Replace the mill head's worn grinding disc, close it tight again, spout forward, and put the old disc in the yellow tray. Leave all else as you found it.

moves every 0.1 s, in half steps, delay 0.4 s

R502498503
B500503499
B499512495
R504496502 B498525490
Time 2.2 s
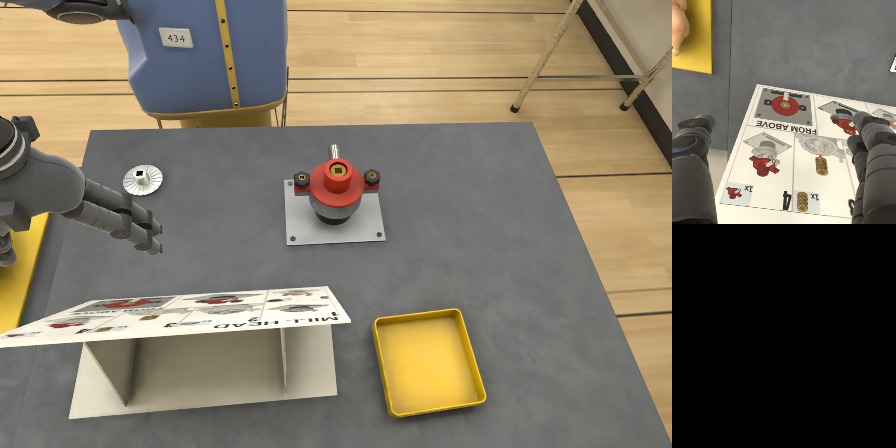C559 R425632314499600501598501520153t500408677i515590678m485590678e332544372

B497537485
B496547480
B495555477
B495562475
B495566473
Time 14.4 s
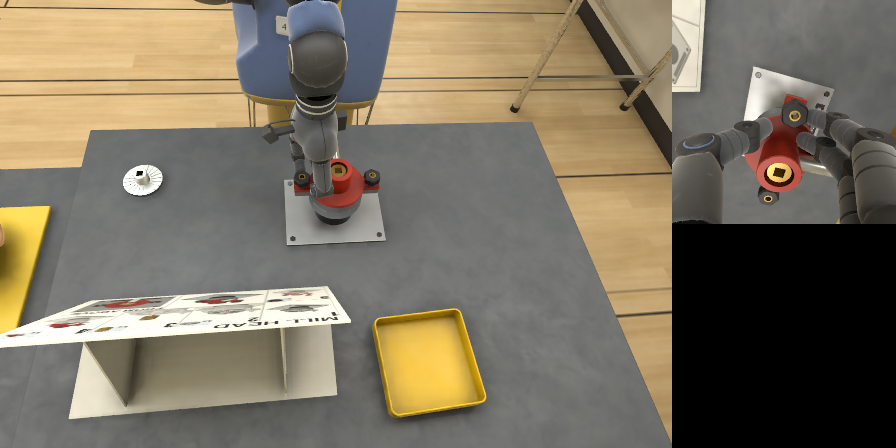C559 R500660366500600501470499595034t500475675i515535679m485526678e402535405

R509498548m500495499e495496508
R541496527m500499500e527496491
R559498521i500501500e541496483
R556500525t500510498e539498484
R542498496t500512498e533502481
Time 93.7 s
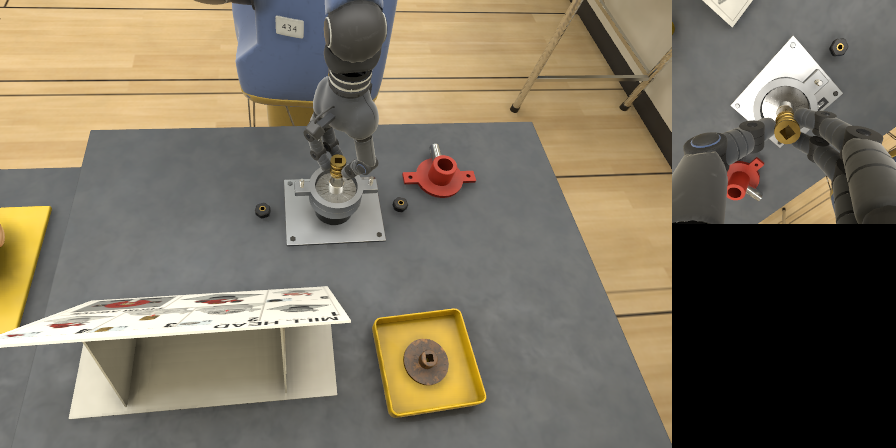C559 R512652370500600500427500568018t500480676i515521678m485519678e408537400

R504510502500482500500
R504508502
R501506502
R501506502
R504510502
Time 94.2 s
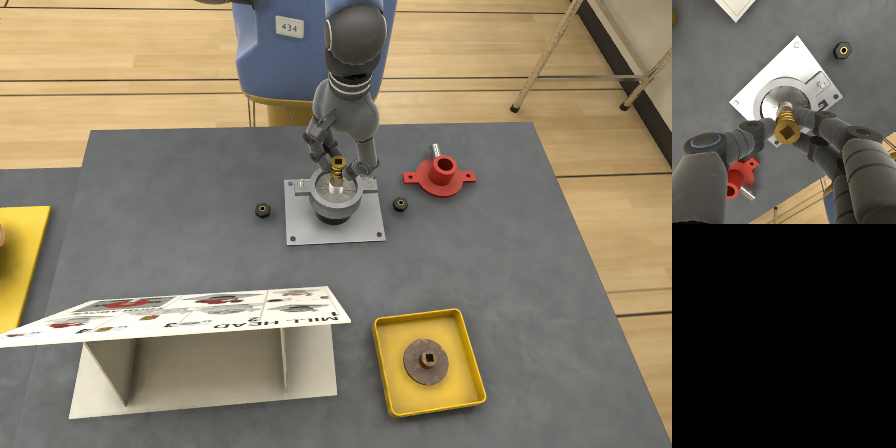C559 R513653370500600500421500561018t500480676i515521678m485519678e409537399

R504514502
R504516502
R503514501
hold
hold
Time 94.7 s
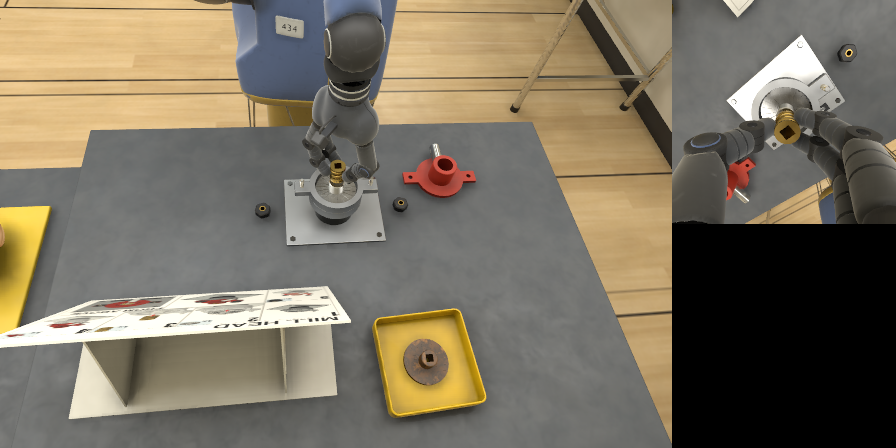C559 R513656370500600500419500559018t500480676i515521678m485519678e409538398

hold
R502500503t500507498i500491497m500496499
Rt500502499i500497499m500499499
Rt500499500i500501500m500501500
Rt500498500i500502500m500502500
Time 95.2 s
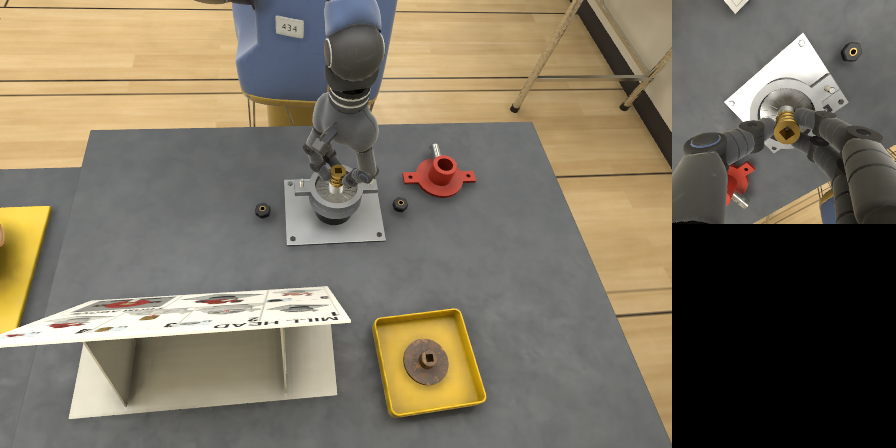C559 R513659370500600500419500559017t500480676i515520678m485518678e409540396

Rt500497500i500504500m500504500
Rt500496500i500504500m500505500
Rt500494500i500507500m500508500
Ri500504500
Rm500504500
hold
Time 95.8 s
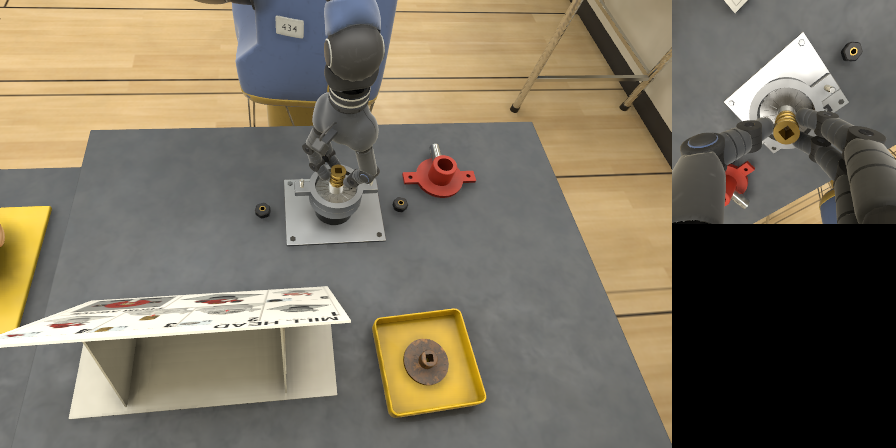C559 R513659370500600500419500559024t500476677i515523678m485521678e409540396

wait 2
R503476501t500492500i500508500m500508500
R506456503t500488500i500512500m500512500e502478522
R529446513500498500500
R556452528500494500500
R581474536501490502500
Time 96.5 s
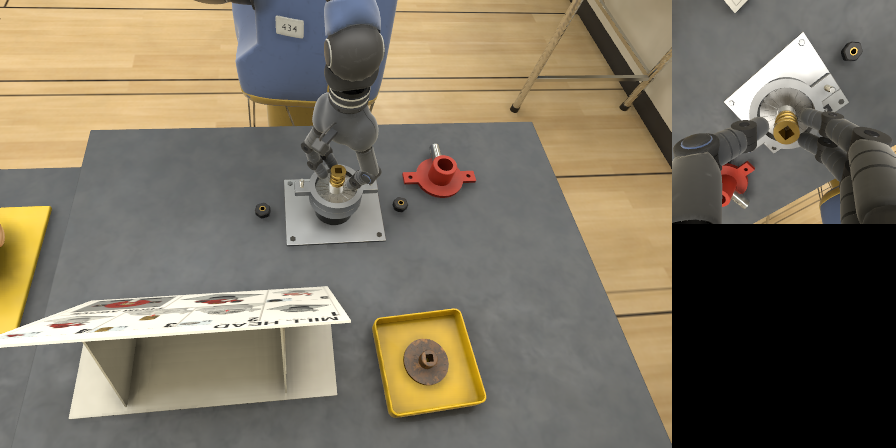C559 R513659370500600500419500559035t500471677i515528678m485528678e409540397

R595496539500490500500
R598518540500490500500e586502484
R596526541500490500500
R593534540500490500500
R592538541499490498500
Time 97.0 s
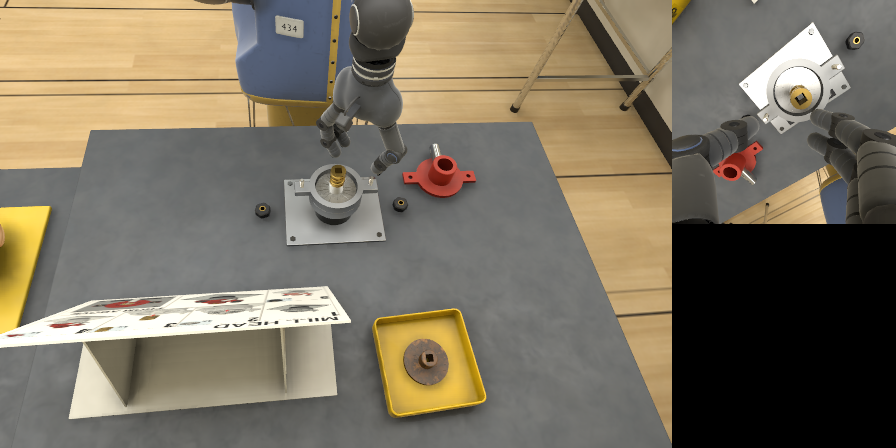C559 R523648374500600500417500556058t500459677i515540678m485540678e417534400

R591540540499490498500
R588540539499490498500
R581538536499488498500e580520490
R571532530501488497500e570516496
R556524525502490499500e554516496
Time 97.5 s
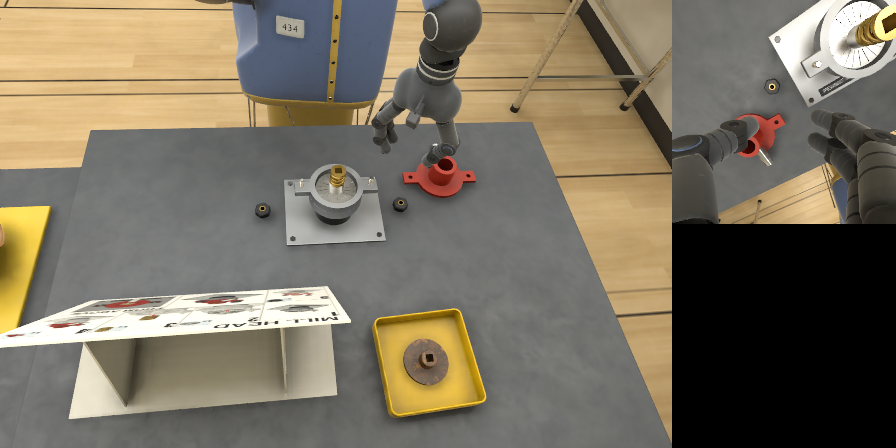C559 R550657385500600500412500547059t500459677i515540678m485540678e446537395

R541518518499490498500
R522508510499494498500
R508502505
R499498503
hold
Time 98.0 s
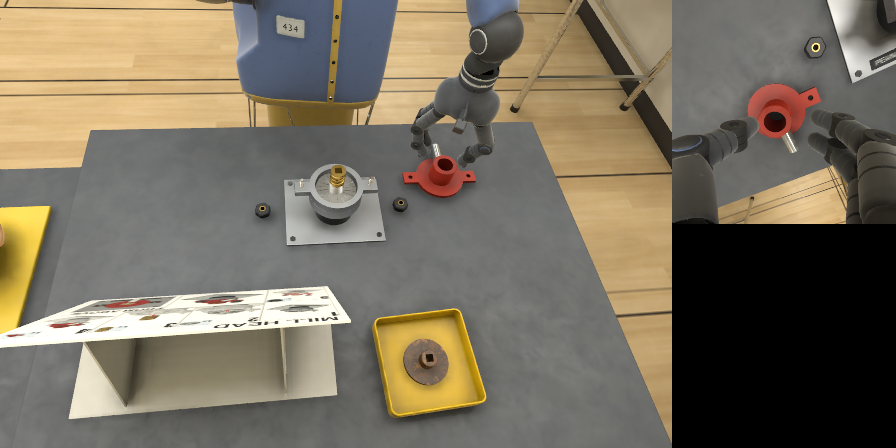C559 R568665392499600500408499539059t500459677i515540678m485540678e462540394

hold
hold
R504514502
R504530502
R503542501
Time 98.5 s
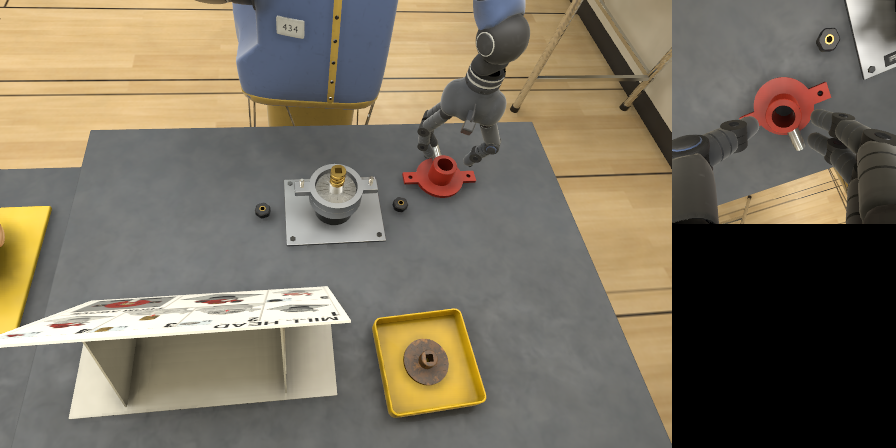C559 R570667393500600500407500537059t500459677i515540678m485540678e465541394

R501542502
R502536503
R502524503
R501510502
hold
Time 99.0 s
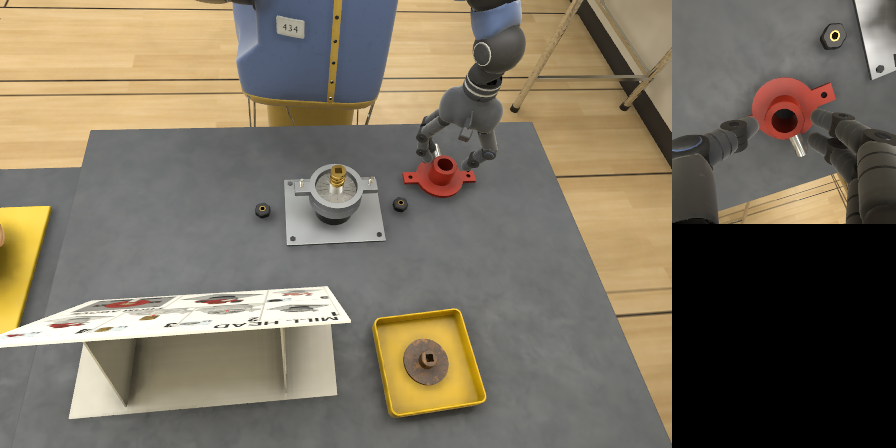C559 R571672393500600500407500537059t500459677i515540678m485540678e466544392

hold
hold
R501500502
hold
R500500500
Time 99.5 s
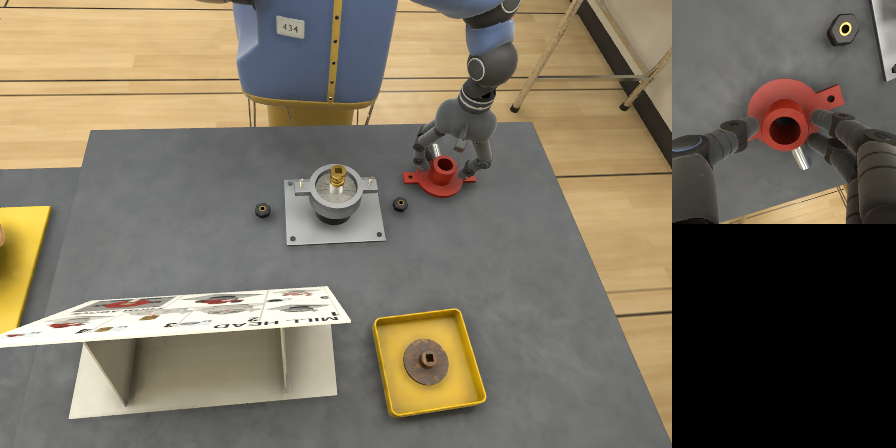C559 R571678393500600500407500537059t500459677i515540678m485540678e468548389

hold
hold
hold
Rt500505500i500495500m500495500
hold
Rt500506500i500495500m500495500
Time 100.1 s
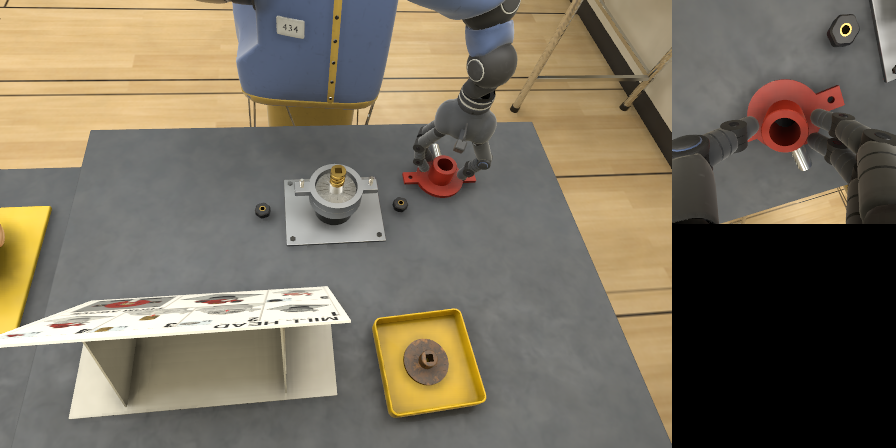C559 R571678393500600500407500537059t500459677i515540678m485540678e468548389

Rt500506500i500494500m500495500
Rt500506500i500495500m500495500
Rt500500499i500499500m500495500
Rt500502499i500499499m500500501
Rt500511497i500492498m500494499
Rt500521494i500485496m500487496
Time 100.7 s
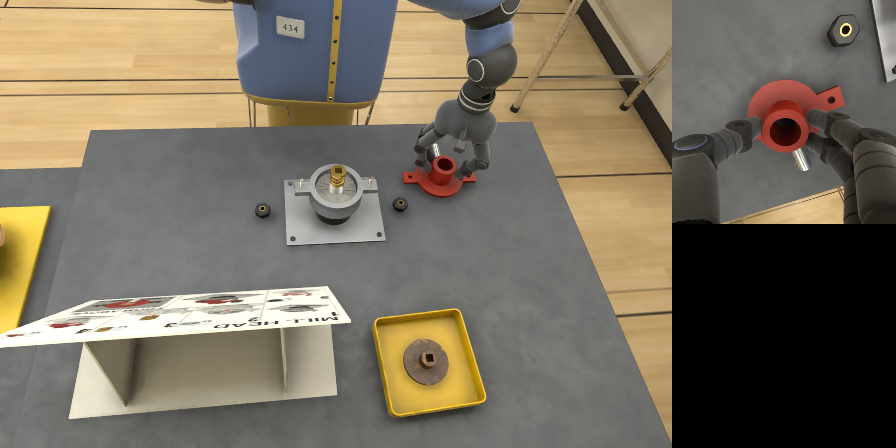C559 R571678393500600500407500537046t500465677i515534678m485534678e468548389

Rt500527491i500479494m500481494
Rt500525491
hold
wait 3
R499496503
hold
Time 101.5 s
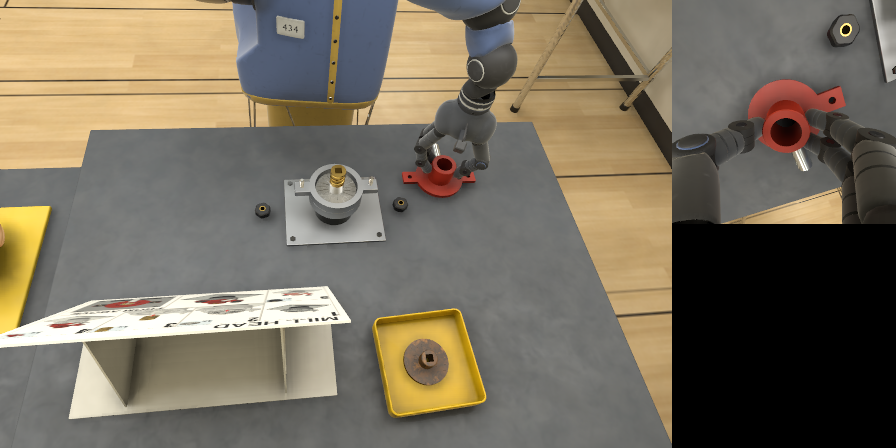C559 R571678393500600500407500537042t500468676i515533678m485532678e468548389

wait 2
R498476501
R490454499
R472434491e458464520
R456424484e441458526
R444420480e429460525
R438420478e425462526
R435420476e424462528
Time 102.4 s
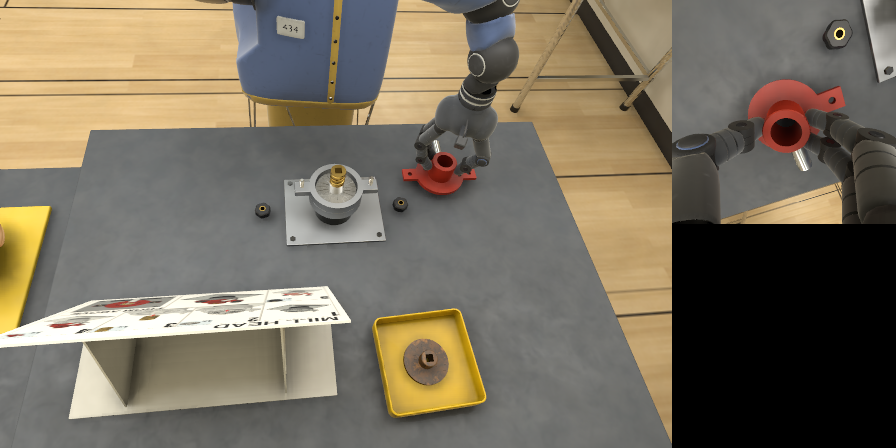C559 R570674393500600500407500537042t500468676i515533678m485532678e466546390

R434422474e426464532
R428430473
R423438471
R415456466
R410472465
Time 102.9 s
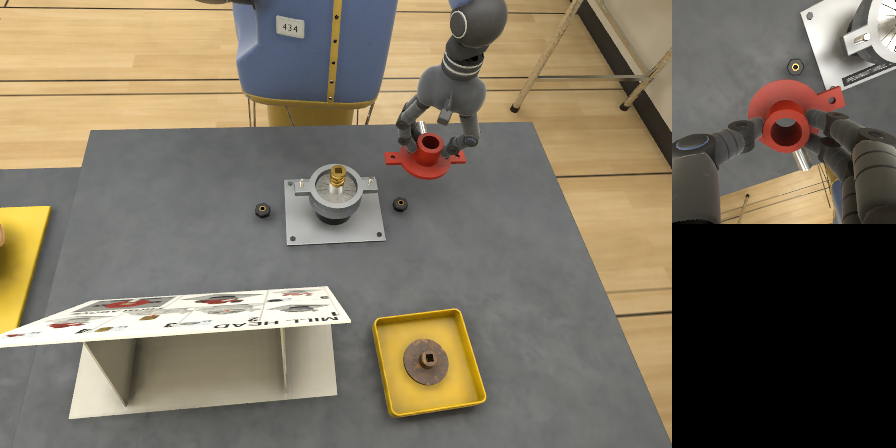C559 R555654387501600500407501537042t500468676i515533678m485532678e447535398

R409486463e427496517
R413490466e430496518
R423496471e441500514
R436498475e452504509
R457502481t500524492m500481494e466506506
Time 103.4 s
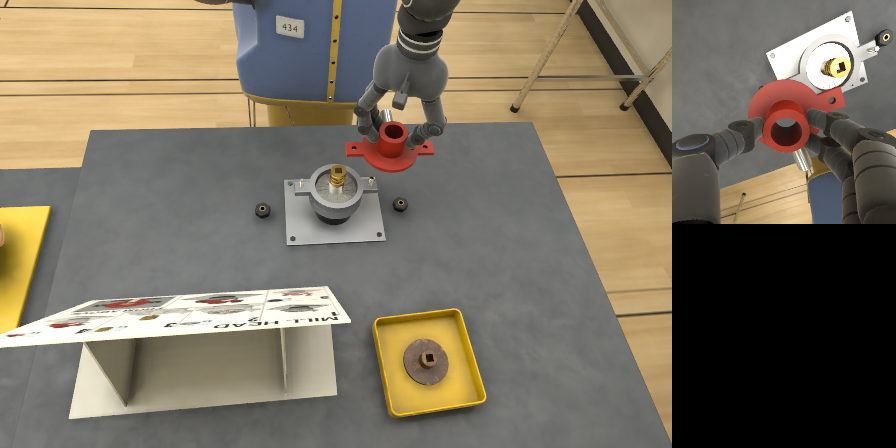C559 R533641379501600500407501537042t500468676i515533678m485532678e425530404

R471504489
R486502496
hold
hold
hold
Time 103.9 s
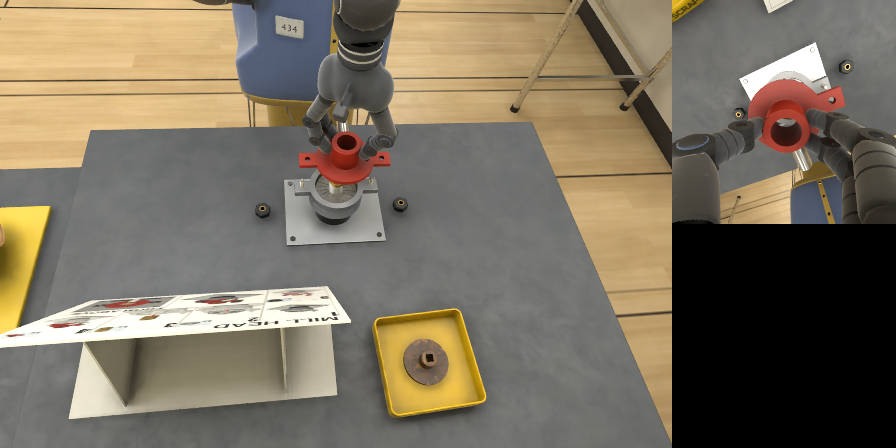C559 R514641371501600501407501537042t500468676i515533678m485532678e410530408

hold
hold
hold
R504498502
hold
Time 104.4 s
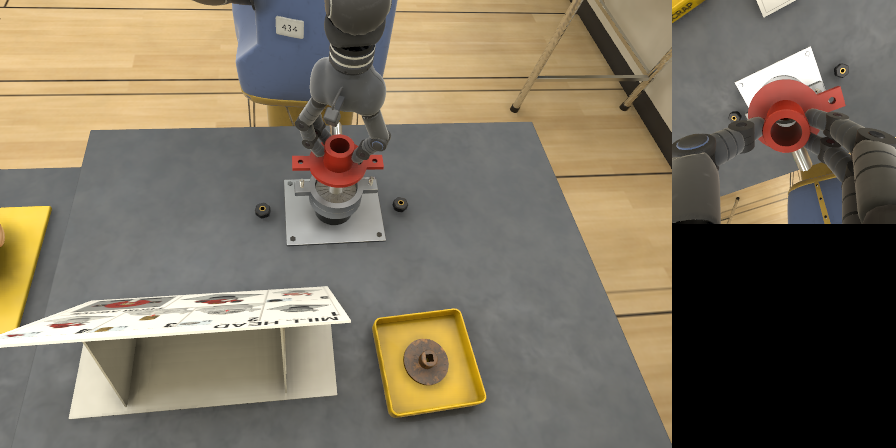C559 R512642370500600500407500537042t500468676i515533678m485531678e408530408

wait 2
R503510501500498500500
R504524500500496500500
R505534501
R504534502
R501528502
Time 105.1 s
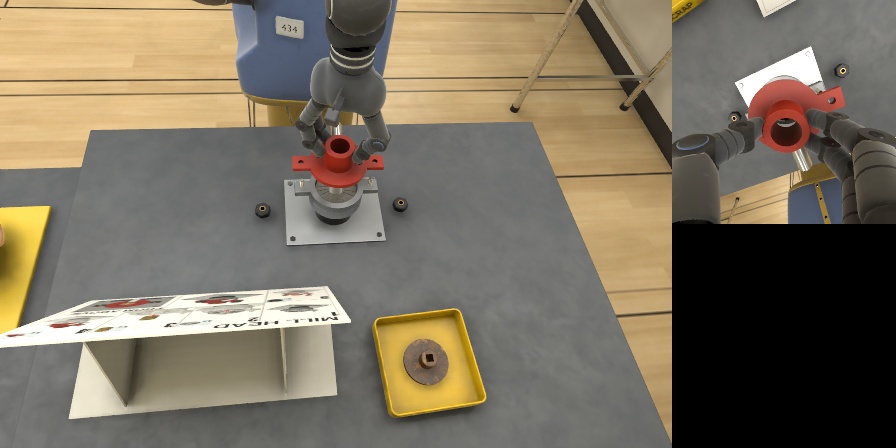C559 R512642370500600500407500537042t500468676i515533678m485531678e409530408

R501518502
R502512503
R504506502
R503504501
R501506502
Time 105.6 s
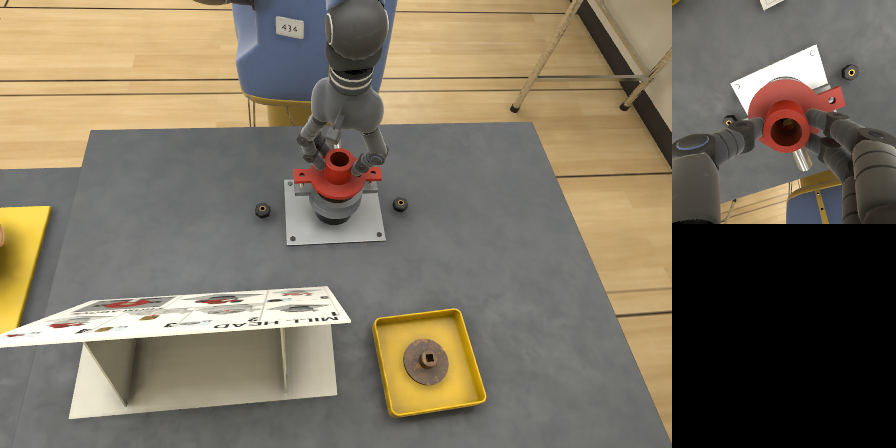C559 R513651370500600501406500535042t500468676i515533678m485531678e409534403

R502510503
R502514503e503504494
R502516503
R501514502
R503506501
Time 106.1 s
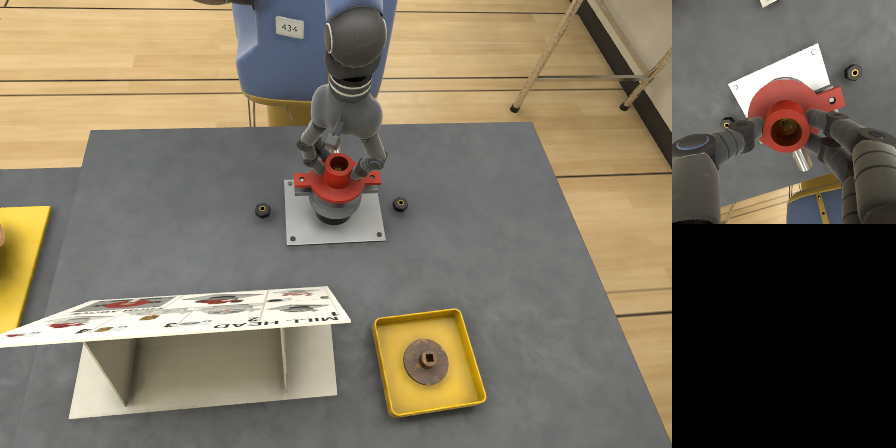C559 R513654370500600500406500535042t500468676i515533678m485531678e409536401

hold
hold
hold
R501498502t500512497i500489498m500490497
Rt500499500i500499500m500499500
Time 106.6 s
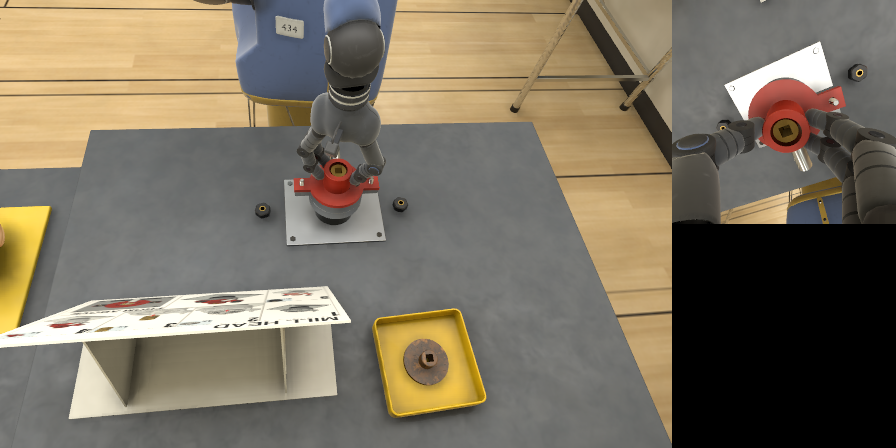C559 R513657370500600500406500535042t500468676i515533678m485531678e410537399

Rt500499500i500502500m500502500
Rt500498500i500503500m500503500
Rt500497500i500504500m500504500
Rt500493500i500506500m500507500
Ri500504500
Rm500504500
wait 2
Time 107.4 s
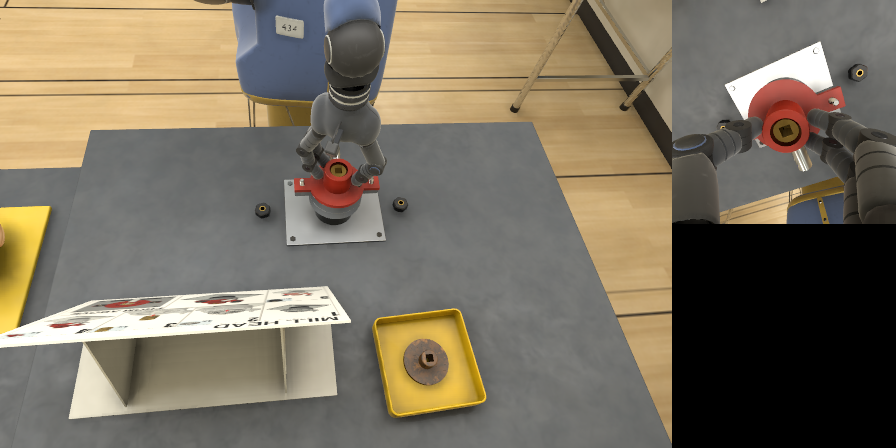C559 R513657370500600500406500535050t500464677i515537678m485535678e410537399

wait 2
R502476503t500508500i500492500m500492500
R497456502500502500500t500504500i500497500m500497500
R474446499498508501500t500516496i500488497m500488497
R447454496500516500500t500505500i500495500m500495500
R426472492500528500500t500503501e433500528
R415494490500534500500t500503500i500498500m500498500e427510522
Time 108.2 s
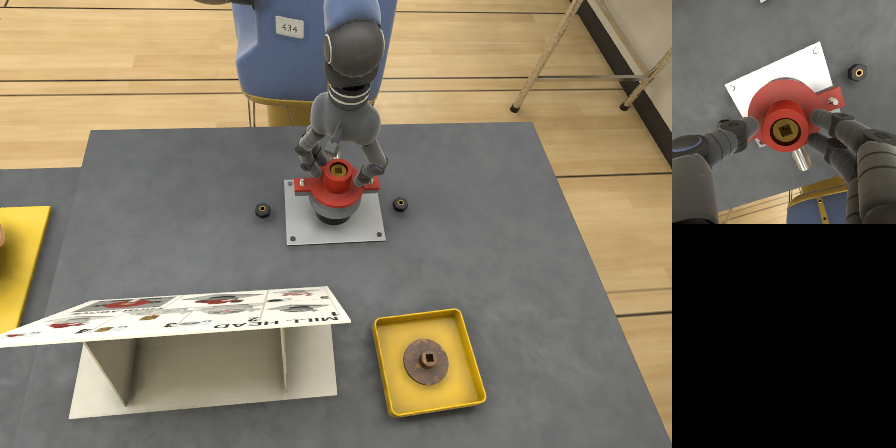C559 R513655370500600501406500535052t500462677i515536678m485537678e409535402

R414510492501536502500t500518495i500486497m500487497e427518515
R417520493501538502500t500504499i500497499m500497499e429526509
R426536492501538502500t500494502i500503501m500502501e437532500
R439552494501538502500m500506502e447538489
R458568495499538503500e462542476
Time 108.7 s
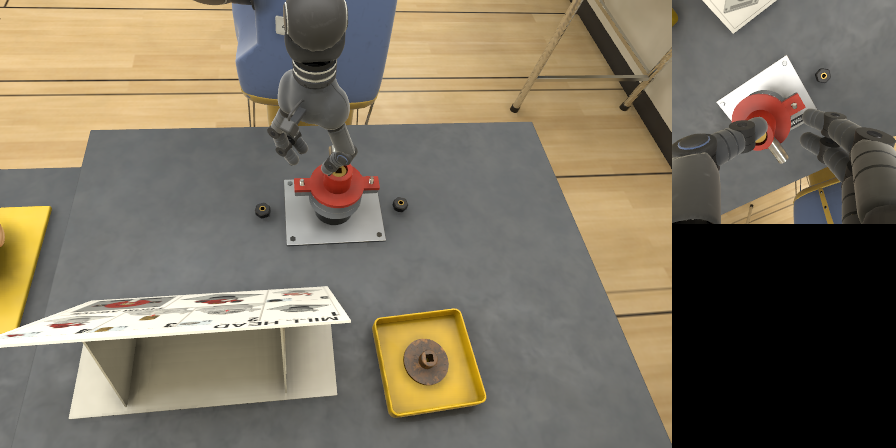C559 R496648368501600500416501554035t500472676i515529677m485529677e391536408

R476576498499538503500e476544468
R486570499498538501500e485542467
R489560502500536500500e488536472
R492546502500536500500
R497534502500534500500
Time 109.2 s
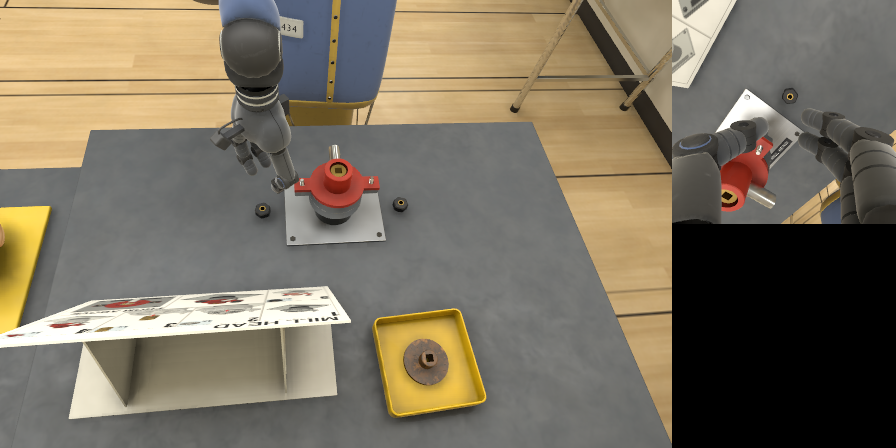C559 R480659366501600500437500578037t500470676i515529678m485529678e380543407

R499518503500522500500
hold
hold
hold
R503518501
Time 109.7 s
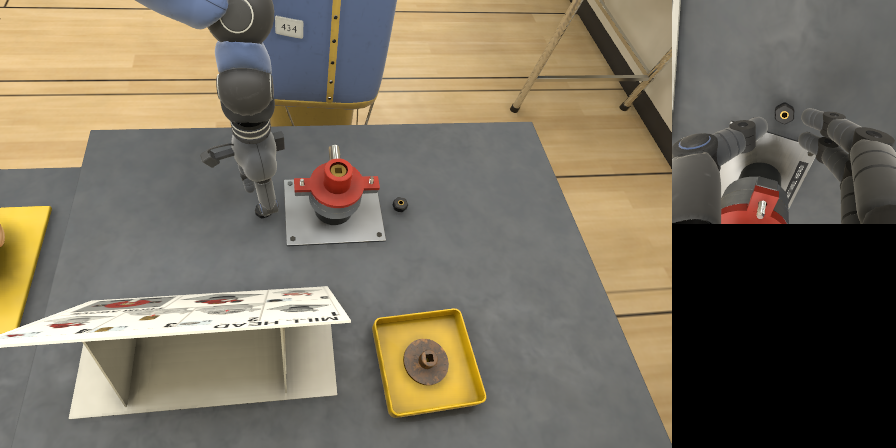C559 R476674366500600500466500594037t500469677i515529678m485529678e378552400

R502540499
R502546499
R503536501
R501518502e500510493
hold
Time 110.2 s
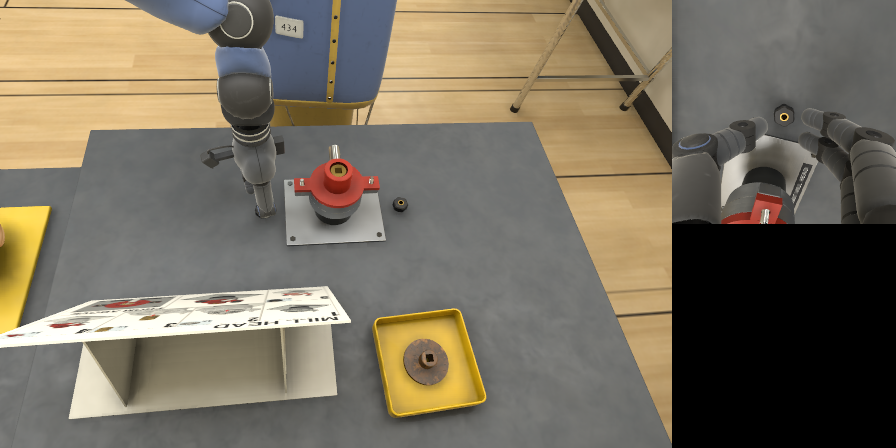C559 R476678366500600501470500595037t500469677i515529678m485529678e378555397

hold
hold
Rt500504500i500497500m500497500
Rt500505500i500496500m500496500
Rt500505500m500496500
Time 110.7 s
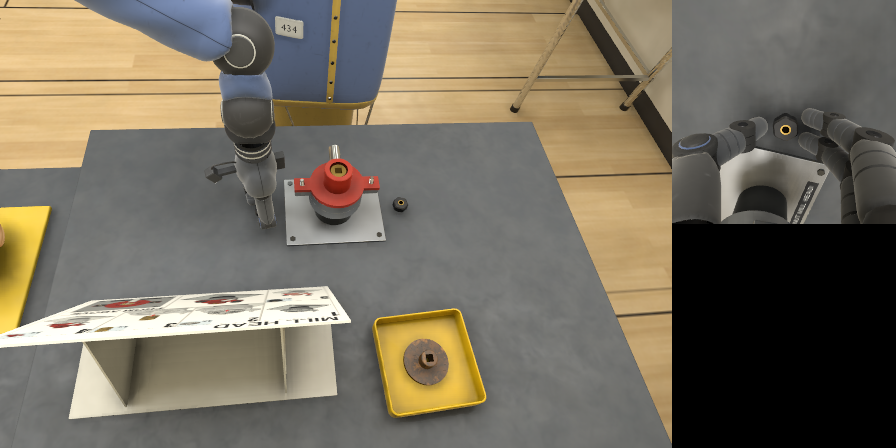C559 R476685365500600500469500595037t500469677i515529678m485529678e379557395

Rt500505500i500496500m500496500
Rt500505500i500496500m500496500
Rt500505500i500496500m500496500
Rt500505500i500496500m500496500
Rt500502499i500499500m500499500
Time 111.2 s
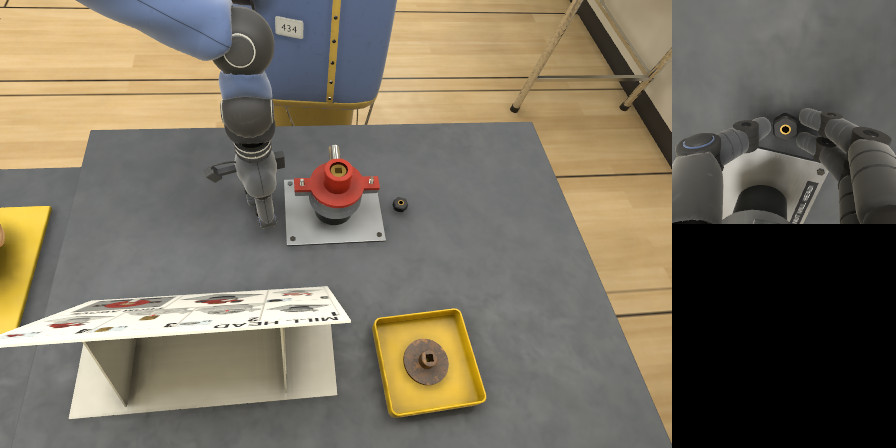C559 R476685365500600500469500595030t500474677i515526678m485526678e379557395

Rt500505498i500497499m500497499
Rt500509496i500494498m500494498
Ri500493497m500493497
Rt500510497i500492498m500492498
Rt500509497
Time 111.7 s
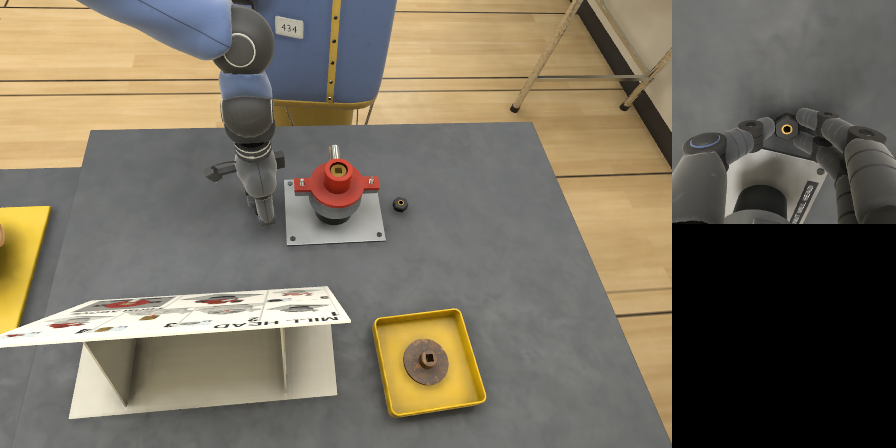C559 R476684365500600500469500595023t500478677i515523678m485523678e379557395

Ri500493498
hold
R504496502
R504480502
R504458502
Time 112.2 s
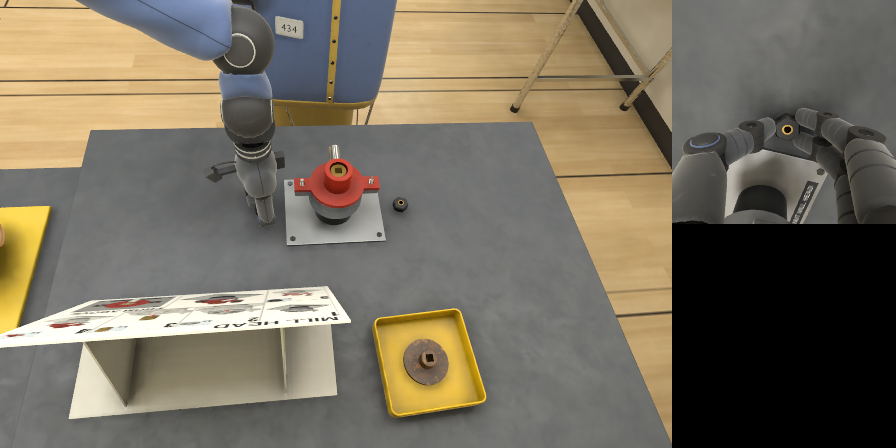C559 R476685365500600500469500595021t500479676i515522678m485522678e379557395

R506432503
R511414503e500460535
R516402504e505452541
R519400505e511454538
R531404505e520458530
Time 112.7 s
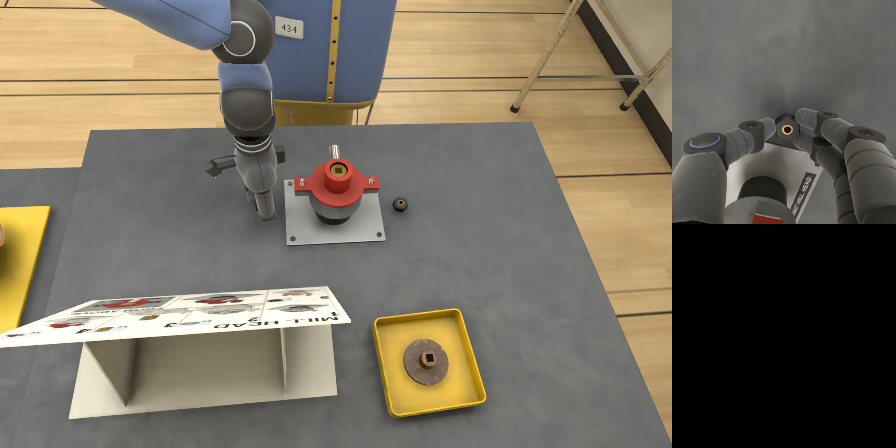C559 R477679366500600500469500595021t500479676i515522678m485522678e378555396

R545414506e535460521
R566436510e554466505
R577458513e560476492
R562496510
R537524504
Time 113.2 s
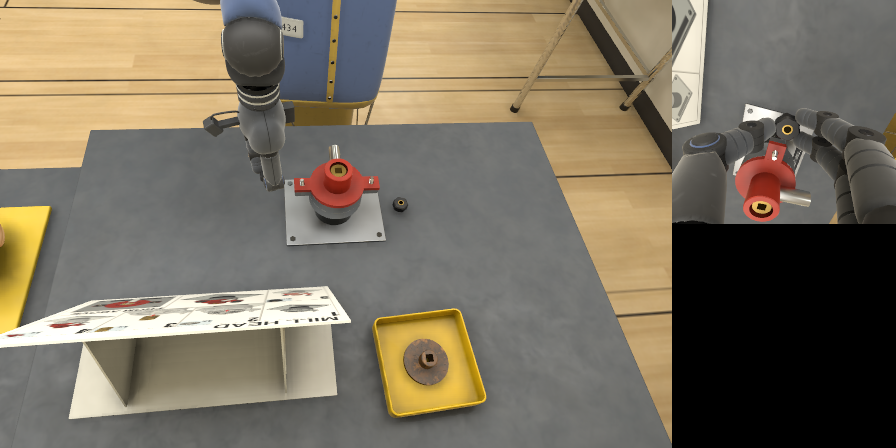C559 R482655366501600500470500595020t500479676i515522678m485522678e380543406

R513536502
R504532502
R502518503
hold
hold
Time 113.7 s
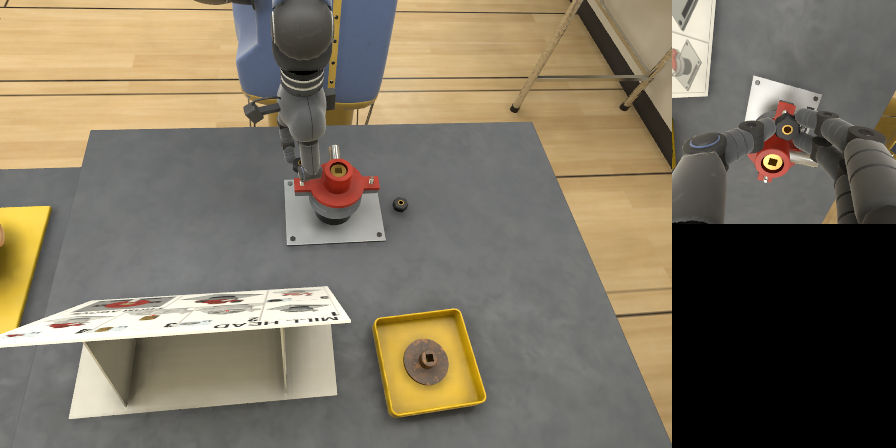C559 R496651368500600500470500595020t500479676i515522678m485522678e393539404

hold
R502502499
R502506499
R502508499
R501506502
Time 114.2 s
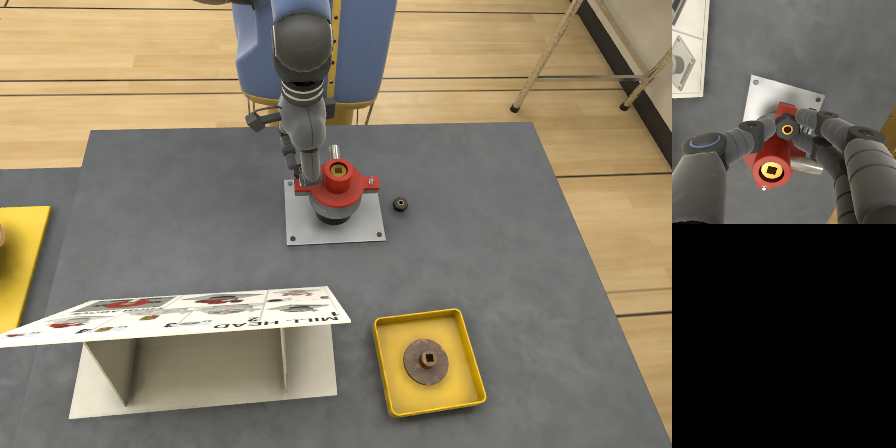C559 R496655368500600500470500595020t500479676i515522678m485522678e393541402

R501506502
R501506502
R503508501
R503510501
hold
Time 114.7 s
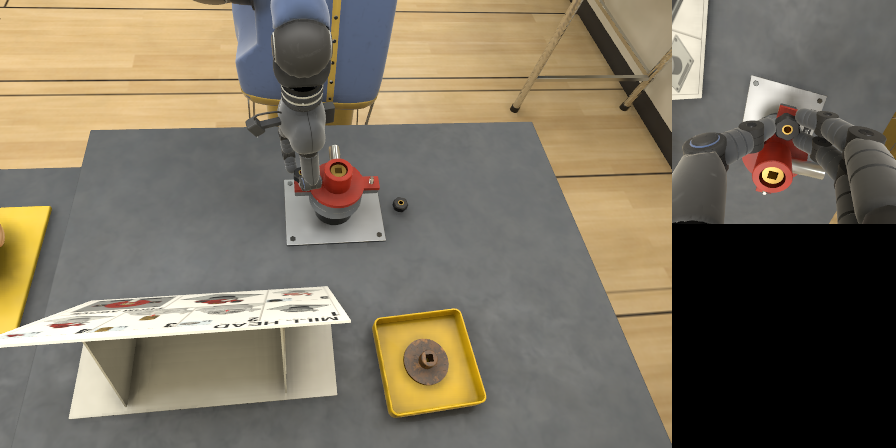C559 R496657367500600500470500595020t500479676i515522678m485522678e393542401

hold
hold
Rt500506498i500495499m500494498
Rt500502499i500498499m500498499
Rt500499500i500501500m500501500
